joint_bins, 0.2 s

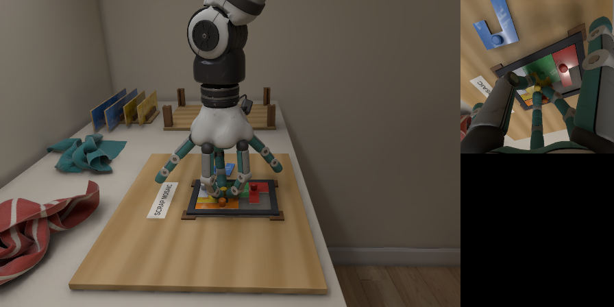R joints 13 51 96 0 33 -124, 599 -119 37, 0 0 -100, -37 93 0, 19, tips 0 -17 146, 107 -35 134, 10 14 147, -10 14 146, -108 -35 133. Torso joints 747. Camera 475 367 322, 20 -89 -40, -98 -21 -2

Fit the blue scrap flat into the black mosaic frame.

128 128 128 128 128 128 32 128 128 128 129 127 127 128 128 128 128 128 128 127 128 128 128
